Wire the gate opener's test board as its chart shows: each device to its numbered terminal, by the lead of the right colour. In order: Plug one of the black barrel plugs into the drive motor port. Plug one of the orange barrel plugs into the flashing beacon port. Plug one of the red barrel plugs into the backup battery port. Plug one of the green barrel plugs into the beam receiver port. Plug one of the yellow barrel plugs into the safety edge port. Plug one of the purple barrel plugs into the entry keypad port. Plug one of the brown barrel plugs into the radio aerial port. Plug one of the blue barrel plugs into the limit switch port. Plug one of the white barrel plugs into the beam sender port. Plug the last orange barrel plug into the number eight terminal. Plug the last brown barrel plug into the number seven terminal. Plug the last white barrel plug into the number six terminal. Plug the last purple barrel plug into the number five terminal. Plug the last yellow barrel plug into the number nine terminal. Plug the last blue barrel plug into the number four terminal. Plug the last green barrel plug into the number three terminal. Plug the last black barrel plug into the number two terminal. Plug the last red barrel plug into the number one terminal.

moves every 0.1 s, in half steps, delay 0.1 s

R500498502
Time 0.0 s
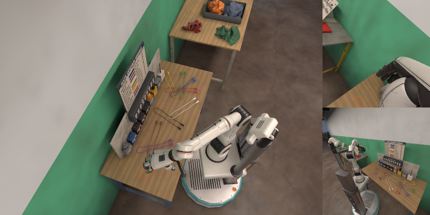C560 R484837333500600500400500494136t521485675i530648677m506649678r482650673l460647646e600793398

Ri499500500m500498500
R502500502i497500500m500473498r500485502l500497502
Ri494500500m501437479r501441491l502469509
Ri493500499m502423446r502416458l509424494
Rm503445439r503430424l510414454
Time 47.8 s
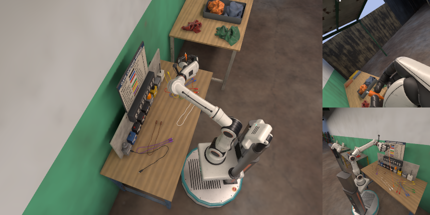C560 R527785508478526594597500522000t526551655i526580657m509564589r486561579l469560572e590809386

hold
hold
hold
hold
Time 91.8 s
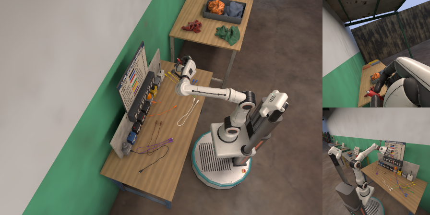C560 R516800513455544578579478558000t525552655i527579657m509564589r486561579l469559572e621809434

R483390454502486529500
R483408462501486527500
R486424469502488523500
R490442478503492517500
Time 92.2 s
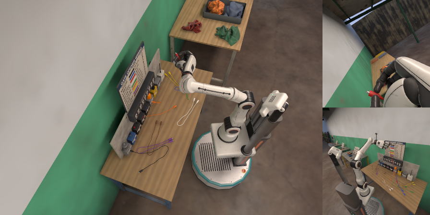C560 R512777503440532573576494565000t525552655i527579657m509564589r486561579l469559572e618809434

R495462485502494511500t504511495i501488493
R497482493
R500492498
R500498500502500502500
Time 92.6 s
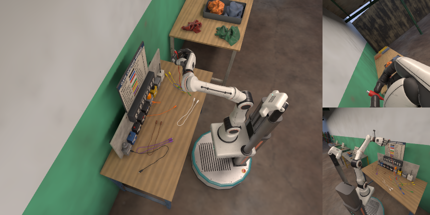C560 R510768499435527571573500568000t526551655i526579657m509564589r486561579l469559572e616809434

hold
hold
hold
hold
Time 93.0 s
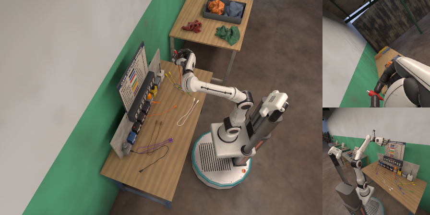C560 R510767499434525571574501568000t526551655i526579657m509564589r486561579l469559572e617809434

hold
hold
hold
hold
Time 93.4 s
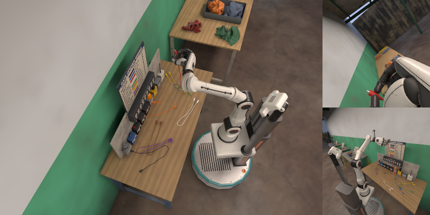C560 R510767499434525571573500568000t526551655i526579657m509564589r486561579l469559572e617809434

hold
R510498512500502500500
R524498525498506500500
R542498543493504495500
R555498560486500487500
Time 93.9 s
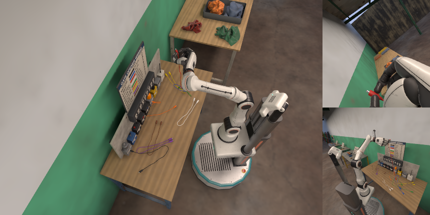C560 R512767502436526572575501566000t526551655i526579657m509564589r486561579l469559572e617809434

R567496571478492479500
R567496573473482474500
R566494568476476475500
R562494566482478478500t501511495
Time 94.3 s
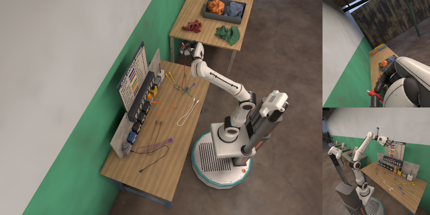C560 R525768516436545562570500571000t526551655i526579657m509564589r486561579l469559572e622809433

R565488574491492486500
R564480586497506493500
R559468593502516500500
R549458593507524505500
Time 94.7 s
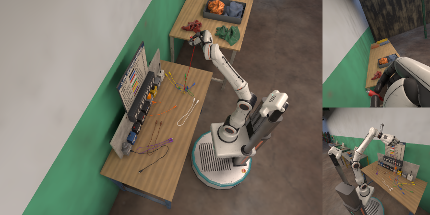C560 R539766532437558552563500577000t526552655i526579657m509564589r486561579l469559572e619809433

R534460582509524508500
R522466564509518508500
R515472546509514506500
R509482526507510504500
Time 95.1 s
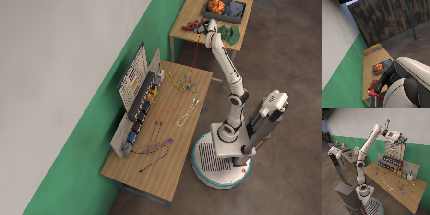C560 R547758550442553562574501568000t526552655i526579657m509564589r486561579l469559572e608810442

R504492511
hold
hold
R500498498
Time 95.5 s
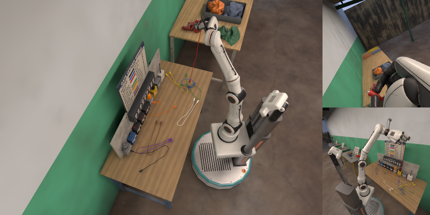C560 R549756554444550566576500565000t526552655i526579657m509564589r486561579l469559572e606811445

hold
hold
hold
hold
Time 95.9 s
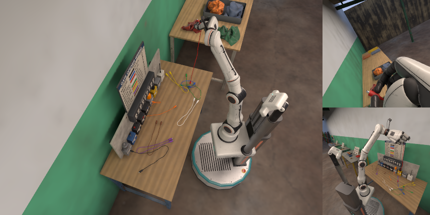C560 R549756554444550566576500564000t526552655i526579657m509564589r486561579l469559572e606811445

hold
hold
hold
hold
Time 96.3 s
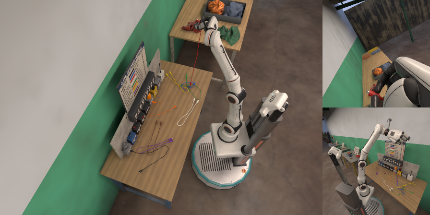C560 R549756554444550566576500564000t526552655i526579657m509564589r486561579l469559572e606811445

hold
hold
hold
hold
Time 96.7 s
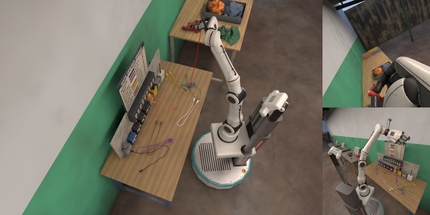C560 R549756554444550566576500564000t526552655i526579657m509564589r486561579l469559572e606811445

hold
hold
hold
hold
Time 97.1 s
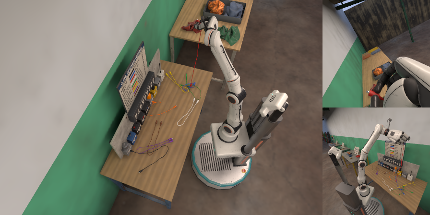C560 R549756554444550566576500564000t526552655i526579657m509564589r486561579l469559572e606811445

hold
hold
hold
hold
